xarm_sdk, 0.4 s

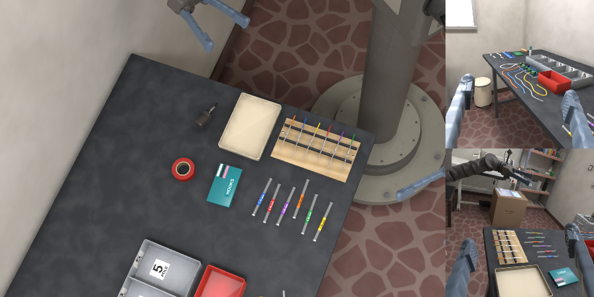R 445 -131 1066, -21 96 -19, 86 28 43, 124. L 339 495 1041, 99 12 -7, 11 -98 -13, 124. Camera 746 683 2447, -9 -38 -92, -84 53 -13
right.set_servo_cartesian([445.4, -130.7, 1066.4, 113.3, -62.1, 171.7])
right.set_gripper_position(850)
left.set_servo_cartesian([338.6, 495.1, 1040.9, -117.3, -81.5, -55.9])
left.set_gripper_position(850)

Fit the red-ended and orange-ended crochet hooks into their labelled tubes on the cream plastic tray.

right.set_servo_cartesian([441.0, -120.0, 1062.0, 116.9, -63.0, 166.8])
left.set_servo_cartesian([347.4, 491.0, 1036.2, -133.5, -81.6, -41.7])
